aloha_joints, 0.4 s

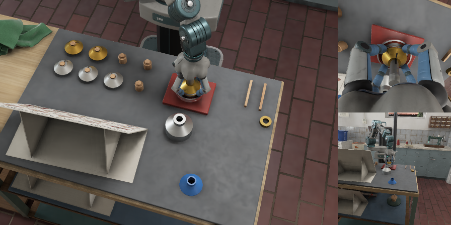R joints 63 -109 33 92 0 55 -11, 434 159 78, 0 0 -100, 54 84 0, 62, tips 0 -40 157, 40 0 157, 0 41 157, -41 0 157. Torso joints 562. Base. Camera 1201 278 1238, -48 -12 -87, -25 97 0
[1.100, -1.899, 0.578, 1.601, -0.001, 0.965, -0.201, 0.39, 0.000, -0.040, 0.157, 0.040, 0.000, 0.157, 0.000, 0.041, 0.157, -0.041, 0.000, 0.157, 0.562, 0.000, 0.000, 0.000]

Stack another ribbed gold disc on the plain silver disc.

[1.101, -1.900, 0.576, 1.603, -0.001, 0.965, -0.201, 0.43, 0.000, -0.045, 0.157, 0.044, 0.000, 0.158, 0.000, 0.045, 0.157, -0.046, 0.000, 0.157, 0.562, 0.000, 0.000, 0.000]
